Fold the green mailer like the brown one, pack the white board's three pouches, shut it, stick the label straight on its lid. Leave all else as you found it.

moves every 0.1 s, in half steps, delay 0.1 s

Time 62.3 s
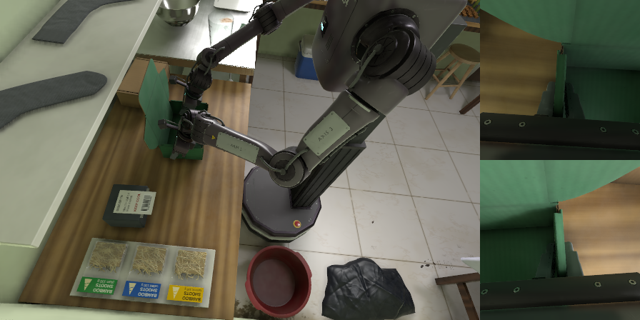C558 R455702433458590510500489599014e538623484 L454702375457590491502510599015e545628326

R504532506508502500508 L504532498492498500508
R504538506508502500519 L504536498492498500519
L504536498
hold
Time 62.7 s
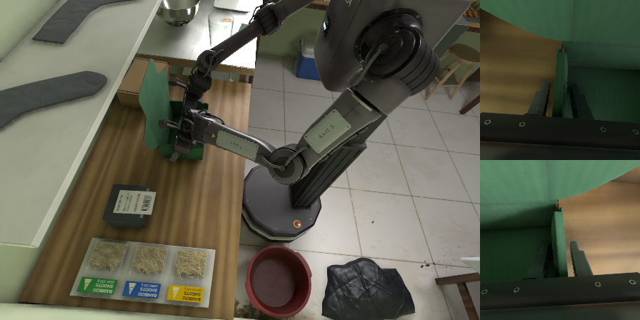C558 R455703433459590511500488599034e537623482 L455704374458590489501512599034e544628328

L502528500496500502500
R502530502502500504500 L502528502
R500530502500500506500 L500528502500500508500
R498530500498500510500 L498528504504500510500
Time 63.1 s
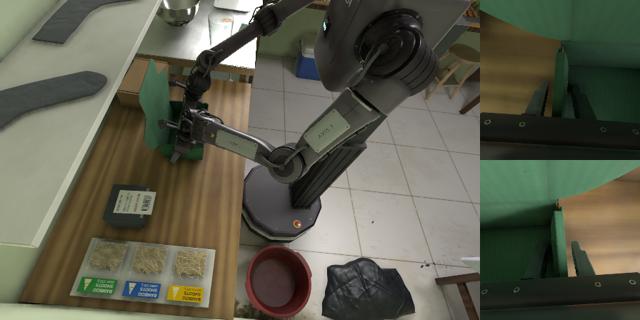C558 R455704433459591511500488599034e537623482 L455704375458590490502512599034e544628328

R496530500496500512500 L498530504504500510500
R498532500494500512500 L498532502504500512500
hold
R500532504e498496506 L500532498
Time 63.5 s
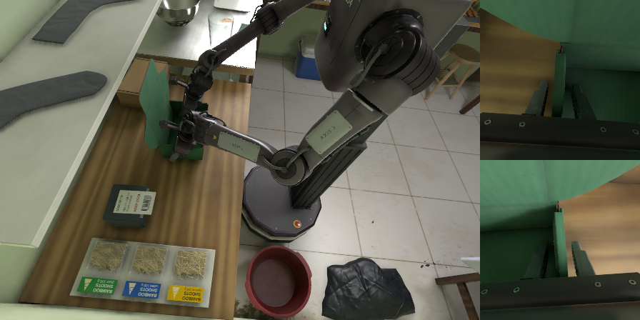C558 R455703432456589507500493600034e538623485 L454703375455589494502508600034e545628326

R500522506 L502522498
R500508506 L500508498
R500496506 L500496498
R500488504 L500486498
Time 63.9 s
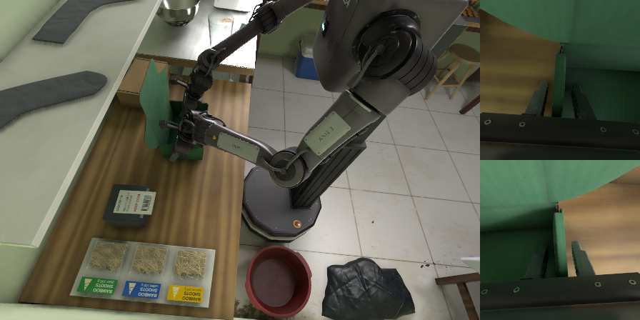C558 R455702432455589508501491600034e538622486 L454702375455589493501509600034e546629325

R500496504 L500492500
R502508500 L502506502
R504516500 L504514502
R504522500 L506522500e490494502
